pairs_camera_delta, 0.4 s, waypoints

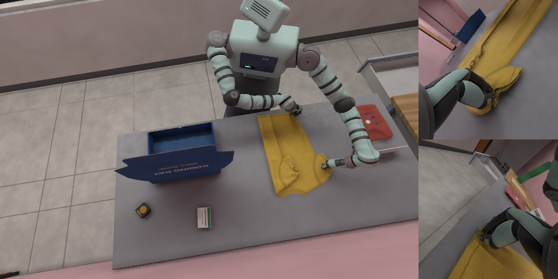R 509 -156 1210, 8 39 92, 99 -11 -4, 1, tips 13 34 103, 17 48 105, 4 49 104. L 632 146 1072, 5 40 91, 100 -4 -4, 0, tips 13 -38 101, 16 -49 104, 3 -46 102. Base. Camera 1889, -6 -40 -92

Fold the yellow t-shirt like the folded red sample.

R: position x=-1 y=+0 z=+2 rotation rx=+0.0 ry=-0.5 rz=+0.2 grip=-1 thumb thumb_x=+3 thumb_y=+24 thumb_z=-13 index index_x=-1 index_y=-19 index_z=-9 middle middle_x=+0 middle_y=-8 middle_z=-4 | L: position x=-2 y=+0 z=+1 thumb thumb_x=+3 thumb_y=-20 thumb_z=-10 index index_x=+0 index_y=+18 index_z=-7 middle middle_x=+1 middle_y=+6 middle_z=-2 | base forward=+0 left=+0 turn_left=+0.0
